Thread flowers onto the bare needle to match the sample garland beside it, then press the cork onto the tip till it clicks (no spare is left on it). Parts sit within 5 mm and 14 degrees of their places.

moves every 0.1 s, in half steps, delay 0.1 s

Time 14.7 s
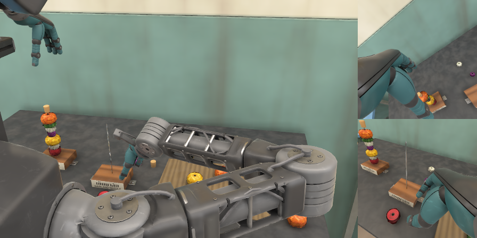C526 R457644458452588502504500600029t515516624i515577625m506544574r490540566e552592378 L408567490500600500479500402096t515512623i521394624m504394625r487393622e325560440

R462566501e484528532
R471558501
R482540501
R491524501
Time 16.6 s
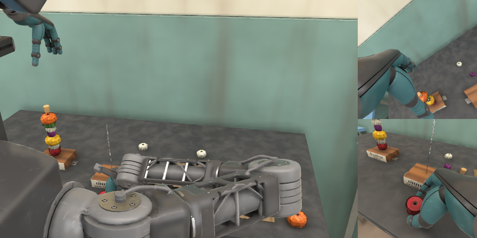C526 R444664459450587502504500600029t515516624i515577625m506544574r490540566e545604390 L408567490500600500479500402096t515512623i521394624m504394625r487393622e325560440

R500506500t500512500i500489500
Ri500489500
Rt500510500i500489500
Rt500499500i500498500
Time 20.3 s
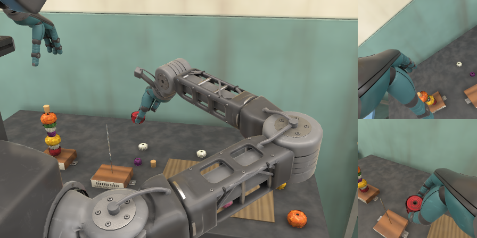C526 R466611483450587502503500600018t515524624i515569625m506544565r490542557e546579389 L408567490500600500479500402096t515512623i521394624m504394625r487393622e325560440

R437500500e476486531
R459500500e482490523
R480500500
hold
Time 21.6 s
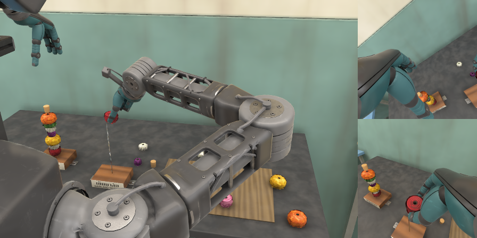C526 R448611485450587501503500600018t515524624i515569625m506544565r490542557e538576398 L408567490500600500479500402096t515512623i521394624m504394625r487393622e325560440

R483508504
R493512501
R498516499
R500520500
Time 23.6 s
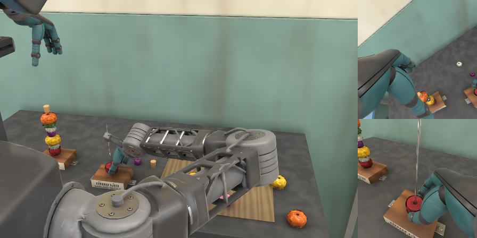C526 R445658486450587502504500600018t516524624i515569625m506544565r490542557e536596402 L408567490500600500479500402096t515512623i521394624m504394625r487393622e325560440

hold
hold
Rt500504499i500496499
R503500499t499500500i500499500
R504500500t500498500i500502500
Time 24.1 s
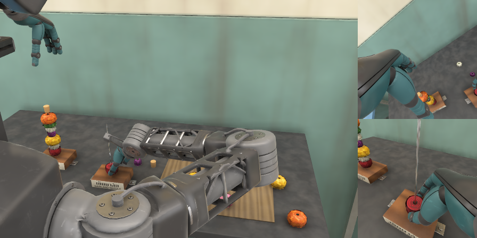C526 R445658486450587502504500600018t516523624i515569625m506544565r490542557e536596402 L408567490500600500479500402096t515512623i521394624m504394625r487393622e325560440

R506498500t500496500i500504500
R511494500t500495500i500506500m500500502r500499502
R520488500m500499505r500499505
R534480501m500500506r500499505
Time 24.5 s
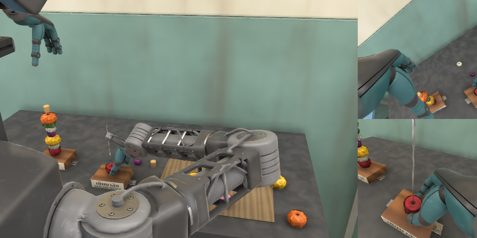C526 R448657486450587502504500600026t515518624i515575625m506544567r490541559e537595401 L408567490500600500479500402096t515512623i521394624m504394625r487393622e325560440

R547474507m500500506r500499506
R555474523500504500500m500500504
R552480542500510500500m500500503e503484497
R543488562500516500500r500500501e487492514
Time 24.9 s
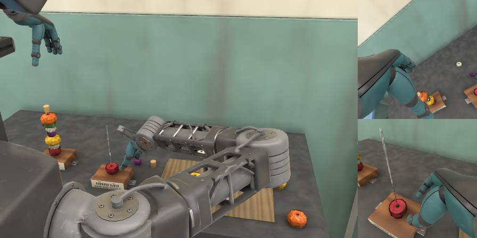C526 R458652490450587503507500600027t515517624i515575625m506543573r490540565e540592398 L408567490500600500479500402096t515512623i521394624m504394625r487393622e325560440

R534496573500518500500r500500501e479494524
R531498580500518500500
R531500580500518500500
R533500581500520500500
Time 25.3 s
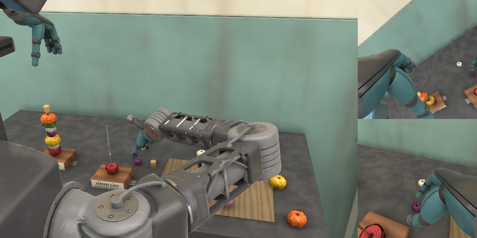C526 R465651505451586509519501598027t515517624i515575625m506544574r490540566e535592404 L408567490500600500479500402096t515512623i521394624m504394625r487393622e325560440

R534500579503520499500
R532500579503520499500e459502535
R530500578501518498500
R522504572500516500500
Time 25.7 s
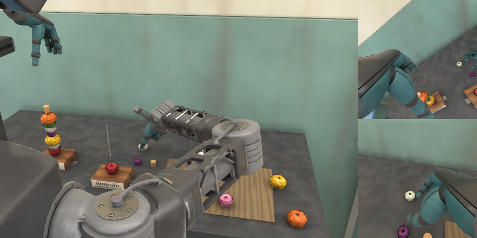C526 R471652521452587515531500595027t515517624i515576625m506544574r490540566e527593411 L408567490500600500479500402096t515512623i521394624m504394625r487393622e325560440

R514514560500514500500
R501518538
R494518519503504499500
R495512507
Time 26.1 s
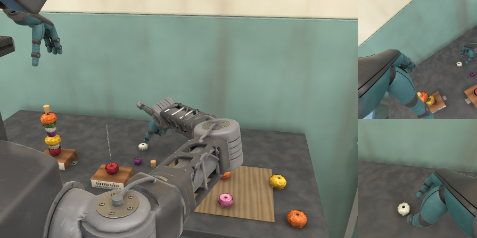C526 R472654530453586518537501593027t515517624i515576625m506544574r490540566e519596415 L408567490500600500479500402096t515512623i521394624m504394625r487393622e325560440

hold
hold
hold
R496506505
R490514509
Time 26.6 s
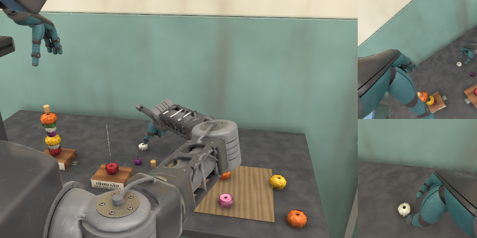C526 R472655530454586519537500593027t515517624i515576625m506544574r490540566e519597416 L408567490500600500479500402096t515512623i521394624m504394625r487393622e325560440

R482526516
R476534520
R474540521
R476540516
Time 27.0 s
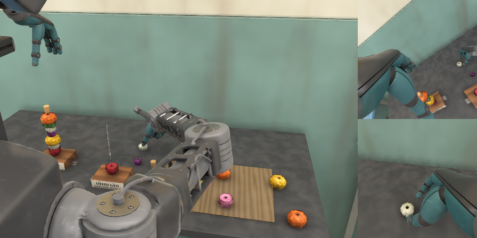C526 R469661534453587519537500593027t515517624i515576625m506544574r490540566e512601419 L408567490500600500479500402096t515512623i521394624m504394625r487393622e325560440

R483532510
R491524505
hold
hold
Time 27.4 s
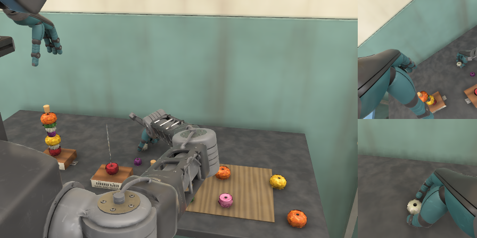C526 R465667535453587519537500593027t515517624i515576625m506544574r490540566e508604420 L408567490500600500479500402096t515512623i521394624m504394625r487393622e325560440

hold
hold
R500502500t500512500i500488500
R500504500
Rt499512500i500487500
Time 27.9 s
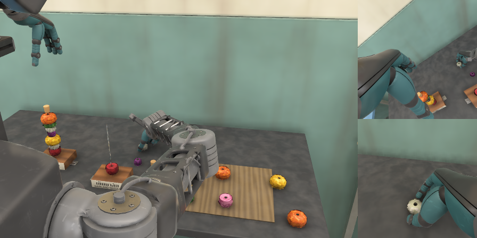C526 R465667535454587519537500593020t516522624i515570626m506544574r490540566e508604420 L408567490500600500479500402096t515512623i521394624m504394625r487393622e325560440

Rt499500499i500498499
Rt500504498i501494498m500500499r500500499
R500502500t500507498i501492497m500500497r500500497
R501492498i501492498
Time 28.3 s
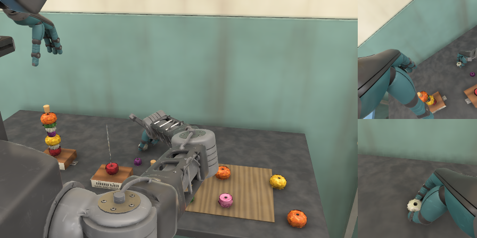C526 R465667536453586519537500593016t516524624i515567625m506544574r490540565e508604420 L408567490500600500479500402096t515512623i521394624m504394625r487393622e325560440

R501480498m500500497r500500497e506480502
R500460494t500505499i501496499m500500497r500500497
R500444489m500500497
R499436476500496500500i500496499m500500497r500501498
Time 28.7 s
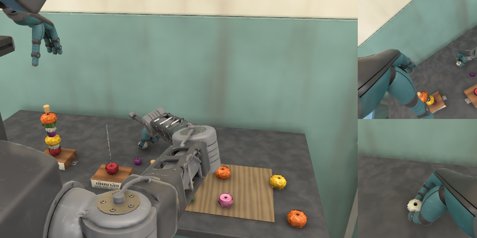C526 R465662535454587519538500593016t515524624i515567625m506544570r490540561e511599419 L408567490500600500479500402096t515512623i521394624m504394625r487393622e325560440

R499434462498492499500
R499436450498488499500
R501440442500486500500
R500440437499486502500e559462462 Le500502500
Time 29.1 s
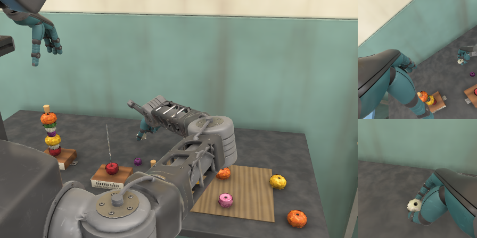C526 R465649527453587516532500595016t516524624i515567625m506544567r490541560e522592414 L408567490500600500479500402096t515512623i521394624m504394625r487393622e325560440

R499440436499486502500i501495499
R499440436498488499500t500506499i501494499
R499442436498488499500t500507499i501493499m500500499r500501499
R499440436500486500500r500501498
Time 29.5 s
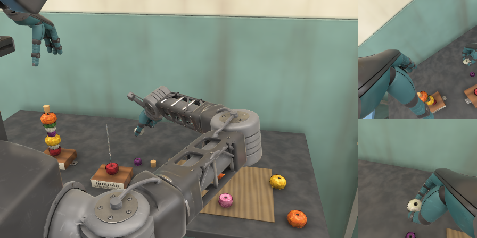C526 R465637514452587513524499597016t515524624i515567625m506544567r490541560e532586406 L408567490500600500479500402096t515512623i521394624m504394625r487393622e325560440

R499440436499486502500m500501498
R499442436497486501500e533474462
R498440438497486501500r500500499e532474459
R500442439498486499500e530476460
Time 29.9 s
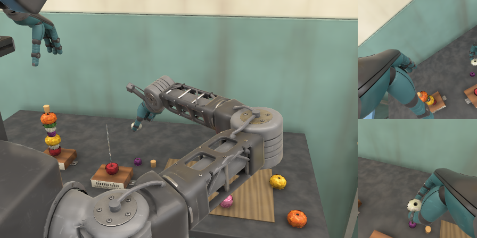C526 R465625501451587508515500599016t515524624i515567626m507545565r490542558e539581398 L408567490500600500479500402096t515512623i521394624m504394625r487393622e325560440

R497442440500488500500e527480462
R491446444500488500500
R482454451499488502500
R465466464497490501500t501504499i501496499r500500501
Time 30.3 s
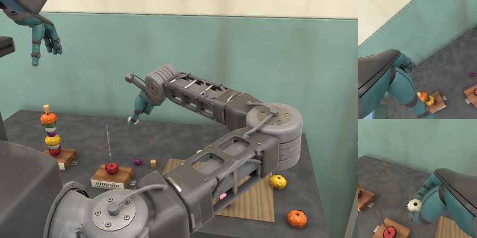C526 R464614489450587504507499600016t515524624i515567626m507545565r490542557e544578392 L408567490500600500479500402096t515512623i521394624m504394625r487393622e325560440

R454480476m500499502r500500502
R455490489i500496499
R467498497r500499502
hold
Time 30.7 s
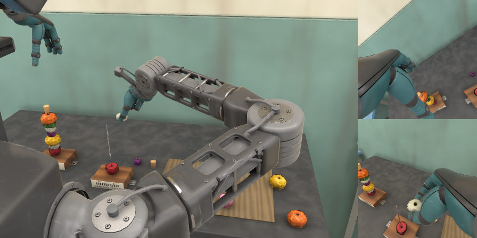C526 R455610485450587501504500600016t516524624i515567626m507544567r490542559e541576394 L408567490500600500479500402096t515512623i521394624m504394625r487393622e325560440

hold
R500500500
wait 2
R488500502
R478500501
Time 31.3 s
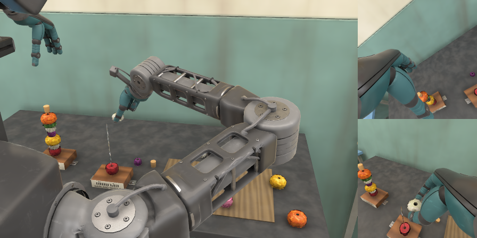C526 R454610485450587501504500600016t516524624i515567625m507544567r490541560e541576395 L408567490500600500479500402096t515512623i521394624m504394625r487393622e325560440

R464502502e481488520
R459504504
R464510504
R475518502
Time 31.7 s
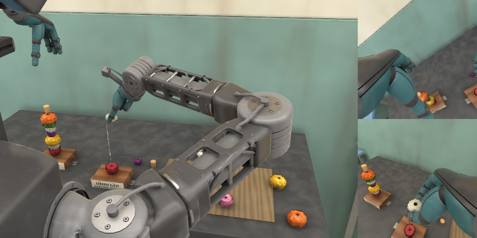C526 R447611486450586501504500600016t516524624i515567625m507544567r490541560e537574399 L408567490500600500479500402096t515512623i521394624m504394625r487393622e325560440

R489520500
R496518498
R500518500
R500522500
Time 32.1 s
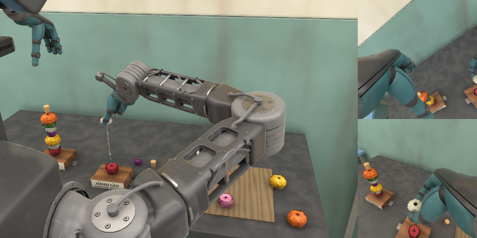C526 R445614486450587501504500600016t516524624i515567625m507544567r490541560e537576400 L408567490500600500479500402096t515512623i521394624m504394625r487393622e325560440

R500532500
R500542500
R500562500e500522504
R500578500e500524504
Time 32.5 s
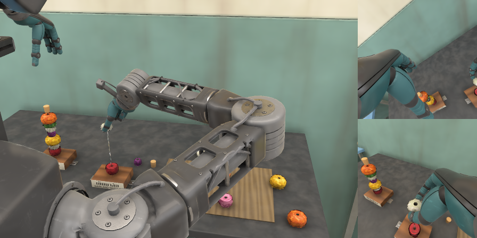C526 R445621486450587501504500600016t516524624i515567625m507544567r490541560e537579400 L408567490500600500479500402096t515512623i521394624m504394625r487393622e325560440

R500598500
R500606500
R501598498
R499576497
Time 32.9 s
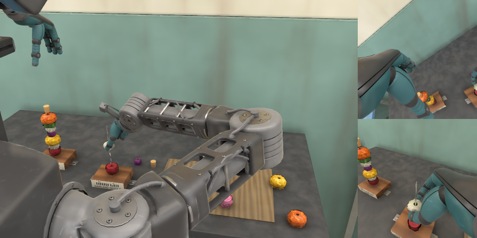C526 R445641486450587501504501600016t516524624i515567625m507544567r490541560e537588402 L408567490500600500479500402096t515512623i521394624m504394625r487393622e325560440

R500550500e496518505
R499534502
R502522501
R500516500
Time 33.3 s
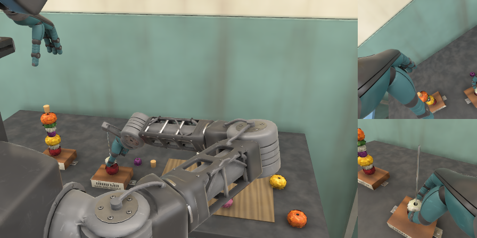C526 R445651486450587502504500600016t516524624i515567625m507544567r490541560e536591402 L408567490500600500479500402096t515512623i521394624m504394625r487393622e325561440

hold
R500504500
hold
hold
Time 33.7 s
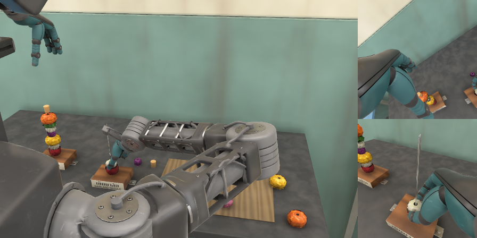C526 R445652486450587502504500600016t516524624i515567625m507544567r490541560e536592402 L408567490500600500479500402096t515512623i521394624m504394625r487393622e325561440

Rt499502500i500498500
R503500499t499500500i500499500
R504498500t500498500i500502500
R506498500t500496500i500504500
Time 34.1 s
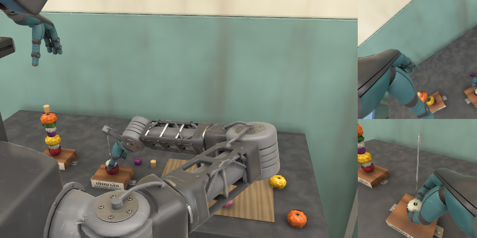C526 R445652486450587502504500600017t515523624i515568626m507544567r490541560e536592402 L408567490500600500479500402096t515512623i521394624m504394625r487393622e325561440

R511494500t500489500i500513500m500500502r500500501
R520488500t500487500i500516500r500499503
R536480498t500490500i500512499m500500505r500499504
R553476498m500500505r500499504
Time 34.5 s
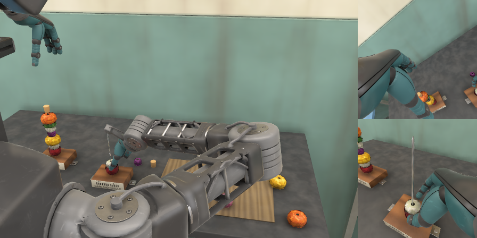C526 R448651486450587502504500600035t515512624i515582626m507544569r490540562e538590400 L408567490500600500479500402096t515512623i521394624m504394625r487393622e325561440

R569478497i500501500r500500503
R578482496m500500502e534486456
R584492492m500500501e533488453
R586500491e535494448
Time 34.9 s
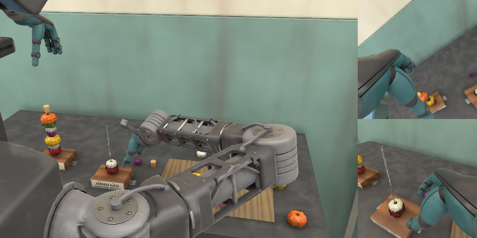C526 R462646485450587502504500600039t515509624i515584626m507543573r490540566e545588391 L408567490500600500479500402096t515512623i521394624m504394625r487393622e325560440

R587506489e533504449 Le498498499
R586504491e527504453
R587508494e523508456
R588504492e521506455
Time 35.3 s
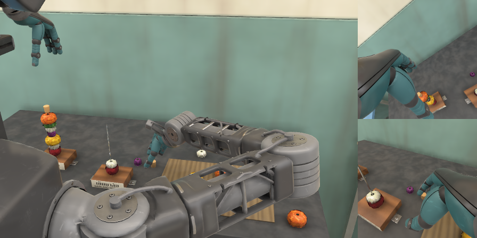C526 R479647483450587502504500600039t515509624i515584626m507543574r490540566e551589381 L408567490500600500479500402096t515512623i521394624m504394625r487393622e325560440

R588506492
R588506492
R588506492
R586506491
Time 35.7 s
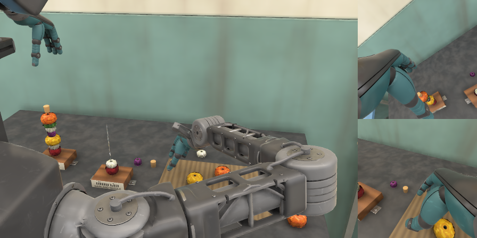C526 R497648481450586502504500600039t515509624i515584626m507543574r490540566e555591373 L408567490500600500479500402096t515512623i521394624m504394625r487393622e325560440

R586506491
R585508490
R575510493e506504481
R557518494
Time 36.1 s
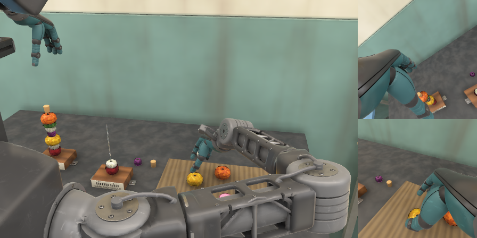C526 R514650479450586502503500600039t515509624i515584626m507543574r490540566e556593367 L408567490500600500479500402096t515512623i521394624m504394625r487393622e325560440

R528520496
R503522499
hold
hold
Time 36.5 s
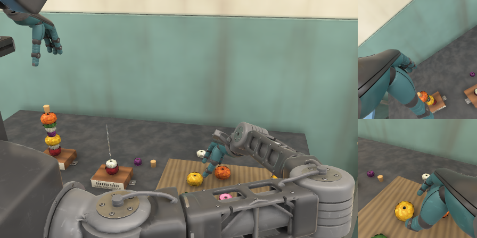C526 R519654478450586501503500600039t515509624i515584626m507543574r490540566e556594367 L408567490500600500479500402096t515512623i521394624m504394625r487393622e325560440

R500500500
hold
hold
R493508501
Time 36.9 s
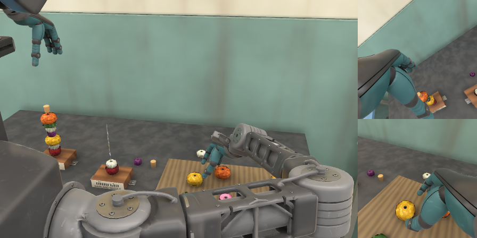C526 R518654478450587501503500600039t515509624i515584626m507543574r490540566e556594367 L408567490500600500479500402096t515512623i521394624m504394625r487393622e325560440

R485520505
R474536506
R467544506
R472542504
